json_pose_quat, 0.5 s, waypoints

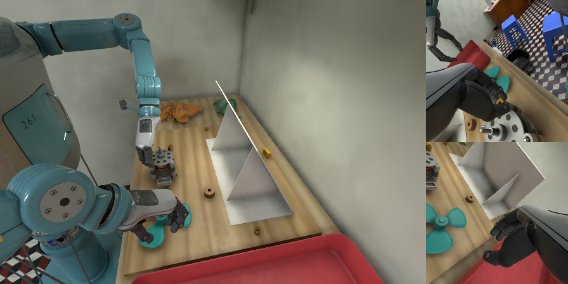R 428 -307 167, 0 0 -100, 92 39 0, 32, tips 15 23 124, 24 70 125, 6 70 126. L 386 -34 116, 0 0 -100, 10 100 0, 7, tips 18 -32 124, 24 -53 125, 7 -56 125. Base. Camera 482 -544 547, 16 79 -60, 98 -20 1
{"right": {"position": [0.428, -0.307, 0.167], "rotation": [0.002, 0.552, 0.834, 0.001], "gripper": 0.032, "thumb": [0.015, 0.023, 0.124], "index": [0.024, 0.070, 0.125], "middle": [0.006, 0.070, 0.126]}, "left": {"position": [0.386, -0.034, 0.116], "rotation": [0.002, 0.049, 0.999, 0.002], "gripper": 0.007, "thumb": [0.018, -0.032, 0.124], "index": [0.024, -0.053, 0.125], "middle": [0.007, -0.056, 0.125]}, "base": [0.000, 0.000, 0.000]}

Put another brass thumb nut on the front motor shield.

{"right": {"position": [0.429, -0.308, 0.167], "thumb": [0.015, 0.024, 0.124]}, "left": {"position": [0.388, -0.035, 0.115], "rotation": [0.001, 0.461, 0.887, 0.004], "gripper": 0.000, "thumb": [0.013, -0.046, 0.120], "index": [0.023, -0.051, 0.125], "middle": [0.006, -0.047, 0.120]}}
